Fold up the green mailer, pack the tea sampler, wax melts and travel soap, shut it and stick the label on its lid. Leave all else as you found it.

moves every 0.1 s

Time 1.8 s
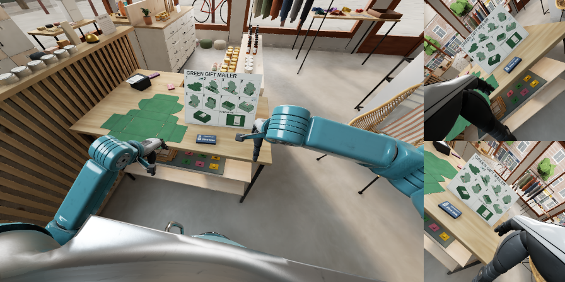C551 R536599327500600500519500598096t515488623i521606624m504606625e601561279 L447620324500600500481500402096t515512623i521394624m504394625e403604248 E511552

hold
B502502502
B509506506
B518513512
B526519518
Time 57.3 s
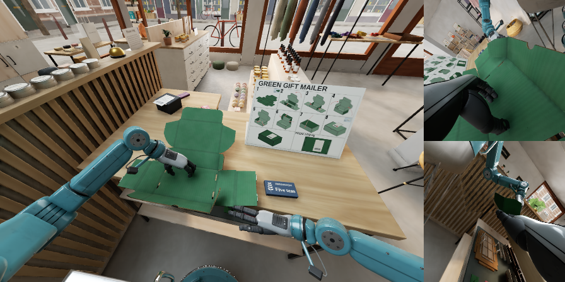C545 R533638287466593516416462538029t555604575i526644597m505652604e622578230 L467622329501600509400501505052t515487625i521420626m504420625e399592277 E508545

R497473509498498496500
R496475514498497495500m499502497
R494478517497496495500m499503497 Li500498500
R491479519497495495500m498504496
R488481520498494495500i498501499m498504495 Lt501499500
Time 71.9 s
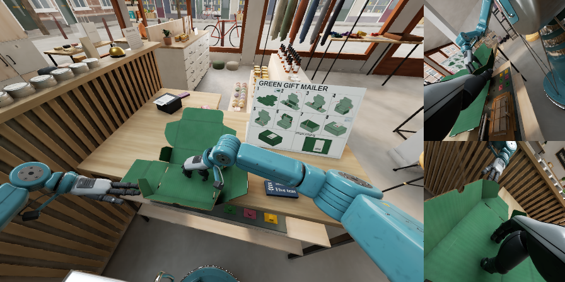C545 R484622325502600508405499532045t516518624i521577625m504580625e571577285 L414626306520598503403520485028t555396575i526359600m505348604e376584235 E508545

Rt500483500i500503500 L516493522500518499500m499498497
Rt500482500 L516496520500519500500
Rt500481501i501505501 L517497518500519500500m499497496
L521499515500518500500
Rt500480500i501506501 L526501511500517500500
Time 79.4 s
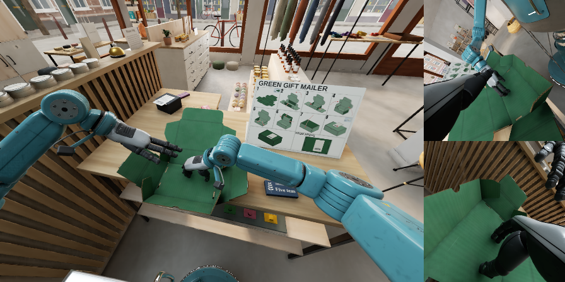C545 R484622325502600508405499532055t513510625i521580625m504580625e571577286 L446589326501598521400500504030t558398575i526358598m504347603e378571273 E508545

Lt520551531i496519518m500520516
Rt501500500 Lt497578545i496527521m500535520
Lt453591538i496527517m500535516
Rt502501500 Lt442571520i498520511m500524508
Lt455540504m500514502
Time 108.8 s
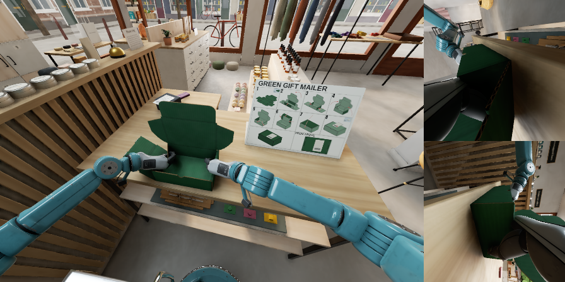C545 R505619337503571570403484520010t513544624i521568624m504570624e590591267 L452618349518550585402499521000t516459624i522446625m504449625e383589255 E508545

R499510501t503507498
R499507501
hold
Rt502506498
Rt502506498i500501500
Rm500501500
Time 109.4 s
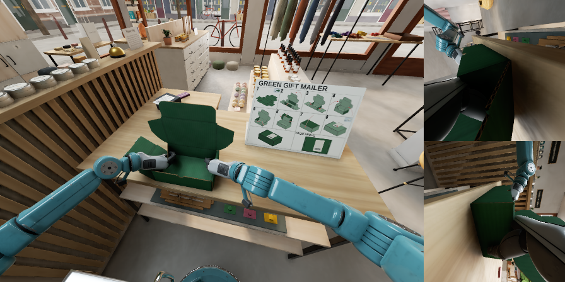C545 R505619337504571571403485520010t514545624i521569624m504570624e590590266 L452618349518551584402499521000t516459624i522446625m504449625e383589255 E508545

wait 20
R497510500
R496512500
R496515500
R496517500502500498500
R497518500
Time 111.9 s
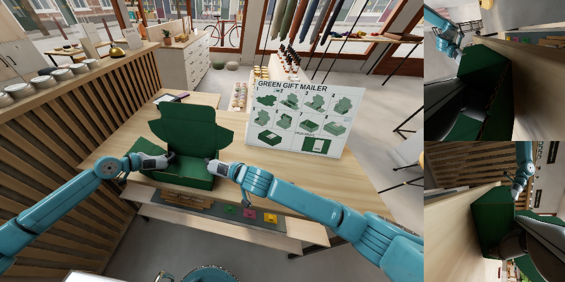C545 R504619337503571571403484520012t513543624i521569624m504571624e590591266 L452618349518550585402499521000t516459624i522446625m504449625e383589255 E508545

R497519501
hold
R498518501
R498513501
R498508500
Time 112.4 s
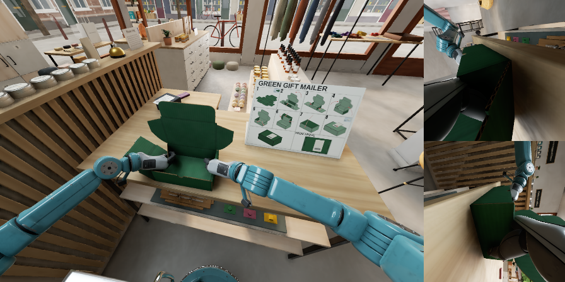C545 R504619337503572570403484520012t513543624i521569624m504571624e590590267 L452618349518550585402499521000t516459624i522445625m504449625e383589255 E508545

R498507501
hold
hold
hold
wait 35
R497505500t502509497i500499500m500499500 L503505499
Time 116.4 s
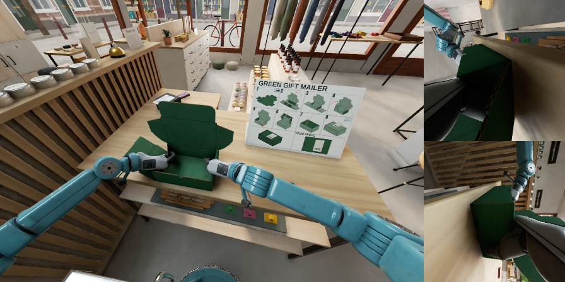C545 R504619337504570571403485520012t514543624i521569624m504571624e590591266 L452618349518550585402499521000t516459624i522445625m504449625e383589255 E508545

R499502500t502515495i500495500m500497500 L503503499t501479491i498513494
R504502499t503519493i500493499m500496500 L507502499500501500500t501480492i498513495
R510502497502501499500i500494499 L512502498i499512495m501507496
R514503496t502518493i500494498m500497499 L515501497500501499500t501481492
R516503497 L515500497t501482493
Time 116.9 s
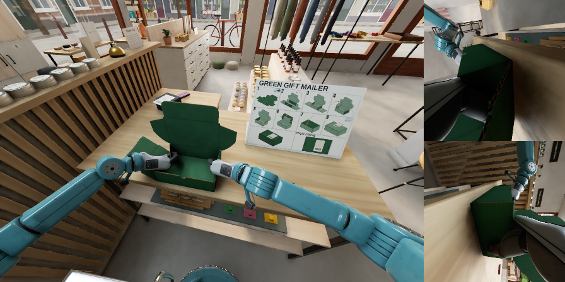C545 R508619336506570571403486521005t515547624i521566624m504568624e593590264 L455618348518551584402499521000t516459624i521445625m505448625e384590255 E508545

R516503497 L514500498499500500500
R516503496502500500500 L513500499499500500500m500507496
R516503496 L513499499i499512495
R516503496 L511499499499501500500
R511503498t501516493 L507499499
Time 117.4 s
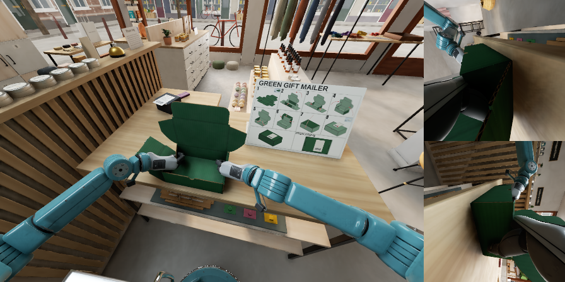C545 R516619334507570571404486523005t515547624i521566624m504569624e599589260 L462617347518553583402500522000t516459624i521445625m505447625e388593257 E508545

L503500500500500500500
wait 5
L500501500
hold
hold
hold
R500503500t500508497i500497499m500498499
R499502500t500499500i500499500m500499500
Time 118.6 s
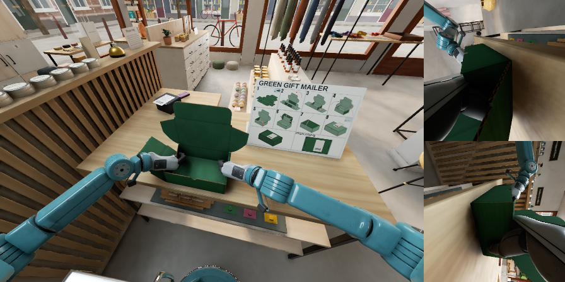C545 R517619334507570571404486523005t515547624i521567624m504569624e600588260 L462617346518553583402500522000t516459624i521446625m505447626e388593257 E508545

R499502500i500501500m500501500 Lt501483493i500510496m500509495
R498501500t500499500i500502500m500502500
R498496500t500499499i500503500m500503500
R498490500t500499499i500503500m500504500
R498491500t500488500i500508501m500507501
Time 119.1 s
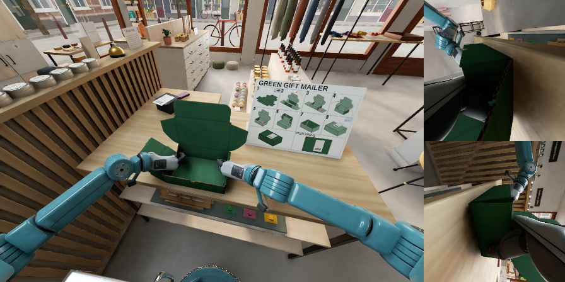C545 R516617334506569572403486522013t515543624i521570624m504572624e600588260 L462617346518553583402500522000t516459624i522446625m504447625e388593257 E508545

Rt499479499i500506501m500505501
Rt500479499i500504501m500502501
Rt500489500i500499500m500498500
Rt500498501i500497500m500497500
Rt500502501i500496500m500496500
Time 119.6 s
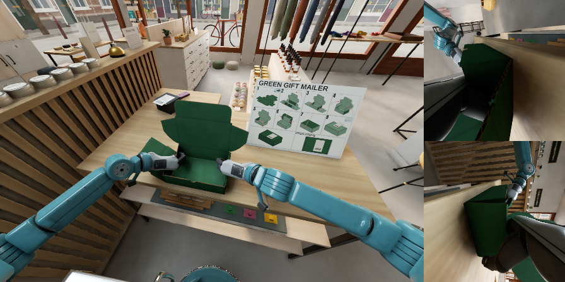C545 R516616334506569572403486521037t515523624i521574625m504575625e600588260 L462617346518553583402500522000t516459624i522446625m504447626e388593257 E508545

Ri500496500m500496500
Ri500496500m500495500
R499495497498500500500t500494500i500504500m500503500
R497485489493499501500e505487510
R496476484489499502500
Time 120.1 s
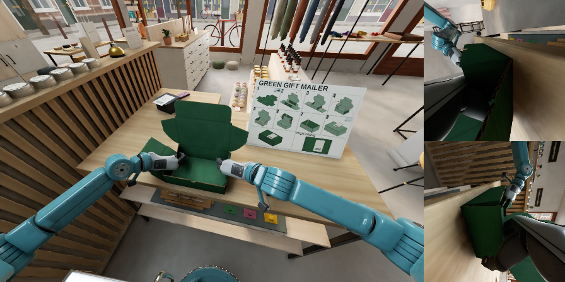C545 R515613332505572569403486521038t515521625i521574625m504573625e601585262 L462617346518553583402500522000t516459624i522446625m504447625e388593257 E508545

R494474482487499502500
R490477487485499502500
R484483496483501501500
R479488505482503501500
R476491509482504500500
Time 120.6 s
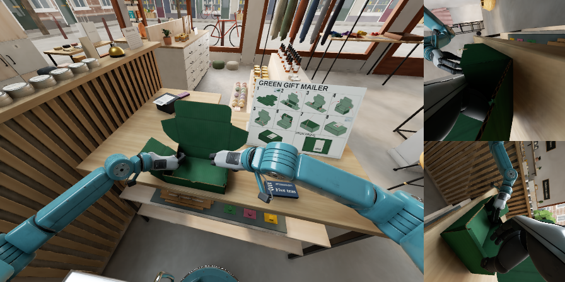C545 R509603326503588547404489526042t515518625i521575625m504575625e596577273 L462617346518553583402500522000t516459624i522446625m504447626e388593257 E508545

R476494510482504499500
R476495510482504499500
R478502509484504500500
R483516507488503500500
R489529504493502500500
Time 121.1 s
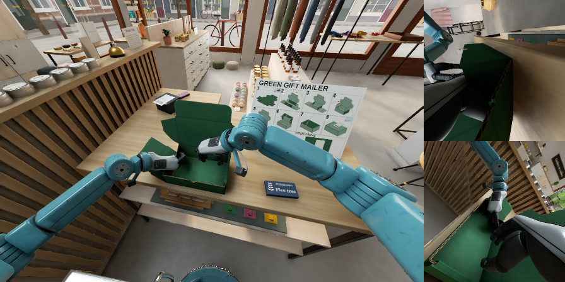C545 R498604330506598519406499534042t515518625i521575625m504575625e581573284 L462617346518553583402500522000t516459624i522446625m504447626e388593257 E508545

R495537502497501500500
R499537501
R500533500
R500528499
R500524500
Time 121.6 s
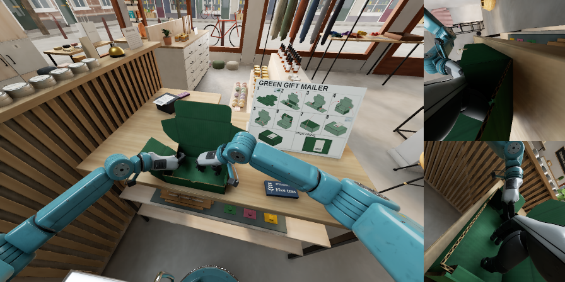C545 R496622330506599516406500535042t515518625i521575625m504575625e578581281 L462617346518553583402500522000t516459624i522446625m504447626e388593257 E508545

R501518500
hold
R503518500
Rt501502500i500503501
Rt501503500
Ri501505502 Lt501487495i499508497m500508496
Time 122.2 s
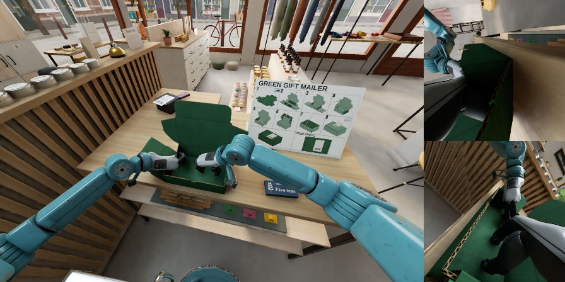C545 R495622331506598517406499535043t514516624i520572624m504575625e577582281 L462617347518553583402500522000t516459624i522446625m504447626e388594258 E508545

Rt502504500 Lt500495498i500503499m500503498
Ri501506502 Lt500501500i500499500m500499500
Rt502505500 Lt500501500
Ri501507501 Lt500501500i500498500m500498500
Rt502506500i501508501 Lt501501500i500497500m500497500
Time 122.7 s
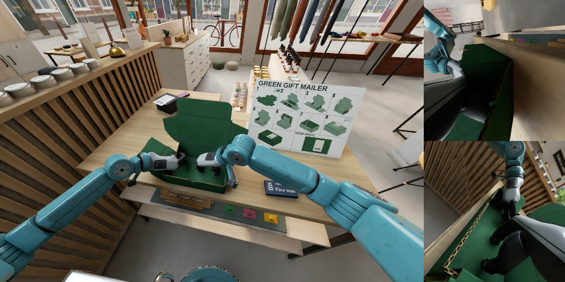C545 R495622331505598517406498535042t514517624i521573625m504575625e578582281 L462617347518553583402500522002t515462624i522444625m504445626e388594258 E508545

Rt503506500 Lt501504500i500495500m500494500
Ri501508502 Lt500507500i500495500m500493500
Rt503506501i501508502 Lt500508499
Ri501509502 Lt499504500
Rt503507500
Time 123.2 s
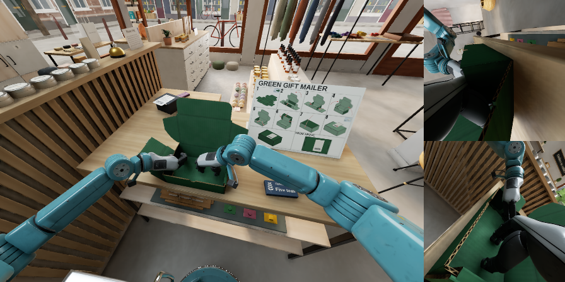C545 R495622331505598517406499535041t515518625i521573626m504575625e578582281 L462617347518553583402500522016t515470624i522439625m504438626e388594258 E508545

Lt500499500
Ri502510501
Rt503506499
Ri502510500 Lt500499500
Rt503506499i501511500
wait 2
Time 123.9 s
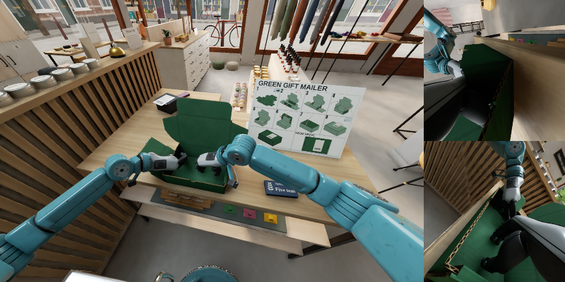C545 R496622331505598517406499535041t515519624i521575625m504575625e578582281 L462617347518553583402500522016t515469624i522439625m504438626e388594258 E508545

L499501502
L499501503t499499500
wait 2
Ri501510502
Lt501500500
L499498501496500500500t501505500i499495500m500495500
L499490499489500502500t501513500i499489501m500489500
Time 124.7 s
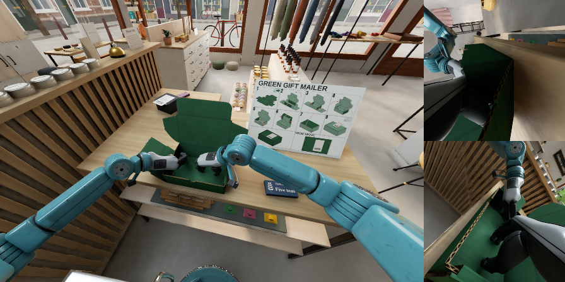C545 R496622331505598517406498535041t515518624i521574625m504575625e578582281 L462617347518554582402500522017t515469624i521438625m504437626e387593258 E508545

L499483498483500504500t500517500i500484501m500485500
Ri500511501 L498480498481500504500t500514500i500486500m500486500
L496481497481499503500
Ri500512501 L494481497481497501500t500503500
Ri501512501 L492481496481496500500
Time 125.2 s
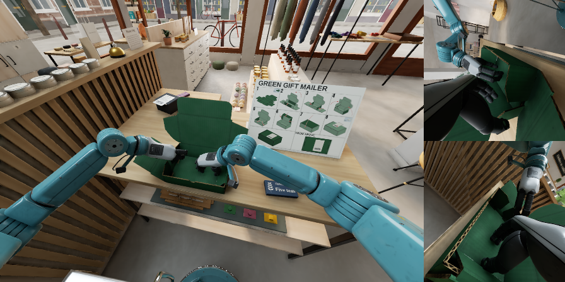C545 R495622331505598517406498534041t515518624i521574625m504575625e578582281 L461607343513578561402501520051t515487625i521420625m504420626e387587270 E508545

L491480496481495499500
Rt504506500 L489481496482494499500
L487482496482493498500
Ri501513501 L482485497483492497500
L475488500485490496500
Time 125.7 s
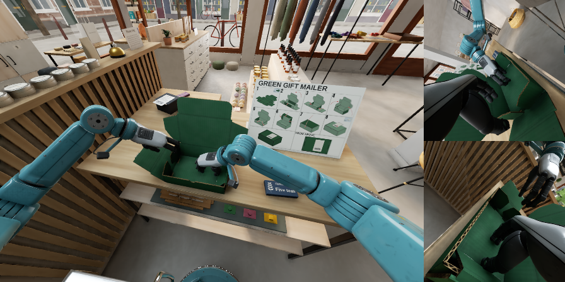C545 R496622331505598517406498534041t515519624i521574625m504575625e578582281 L454598339510593534401509506052t515487625i521420625m504419626e385580276 E508545

L469492503488487495500e488492490
L464495504489485494500e486493485
L462497504490484494500
Ri501513501 L461497505491484494500
Rt504505500 L461498505491484494500
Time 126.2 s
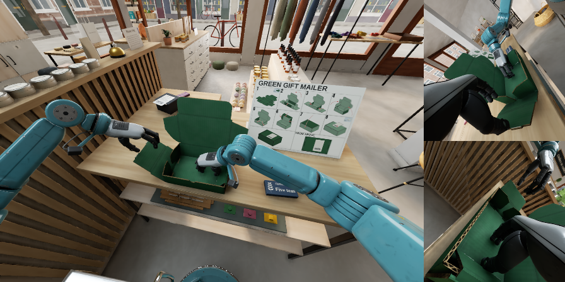C545 R496622331505598517406499534041t515519624i521574625m504575625e578582281 L438594339513597520403517481052t515487625i521420625m504419626e378575268 E508545

L461498505491485494500
L462505506493486493500
Ri501514501 L465519506496489492500
L474533504499493492500
L487539503502497492500
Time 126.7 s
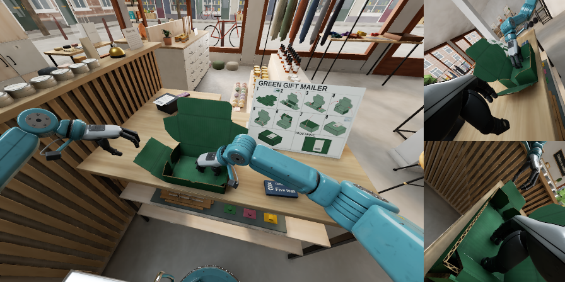C545 R496622331505598517406499534041t515519625i521574625m504575625e578582281 L419600341524596513414527456052t515487625i521420625m504419626e374576259 E508545

L500534502502501494500
L513521500502504497500
Rt504504499 L521504499501507499500
L524490499500510500500
L524484501499513501500
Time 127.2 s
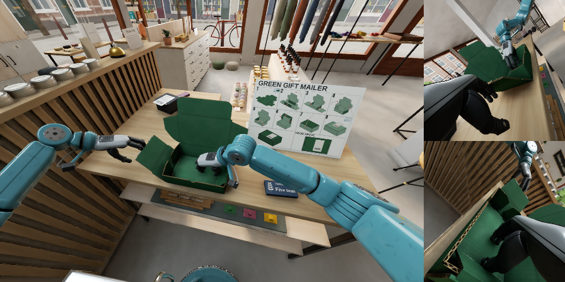C545 R496622331505598517406498534041t515519624i521574625m504575625e578582281 L425607340531594513413533464052t515487625i521420625m504419626e378582260 E508545

L523485502499516503500
Ri501515500 L522488503499518504500
Rt503502500 L522490503499518504500
L523493502499518504500
Rt502500501 L526496502499518504500
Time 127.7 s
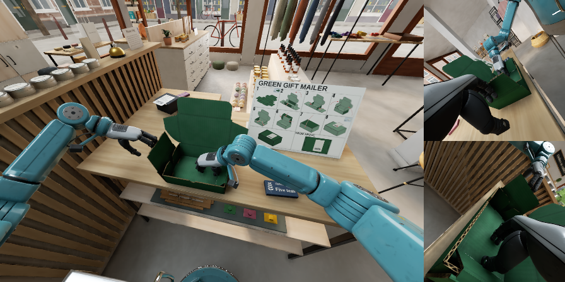C545 R496622331505598517406498535039t516521623i521576625m504575625e578582281 L437600340527596503404527493052t515487625i521420625m504419626e384580275 E508545

L527498502499518504500m501500499
Rt501499501 L528498502500517504500
Ri501511501 L523499501500514504500
Rt501498501 L512500501
Ri501509501
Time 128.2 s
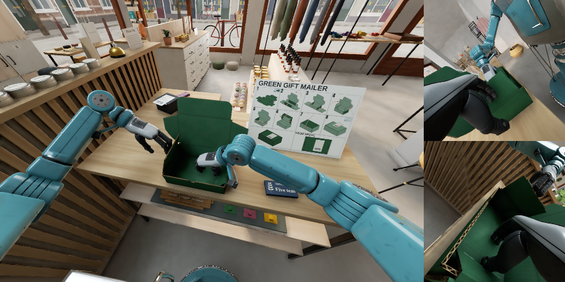C545 R495622331505598517406499535042t516520624i521579625m504575625e578582281 L449598339520598497404520518051t515487625i521420625m505421625e394579287 E508545

Rt501498501i501508501 Lm500498501
Rt501498501i501507501
Rt500499501
Rt500505500i500497500m500498500
R504517501t500510498i500493499m500496499
R504516501498500496500t501513498i500490499m500496499 Lm499498500
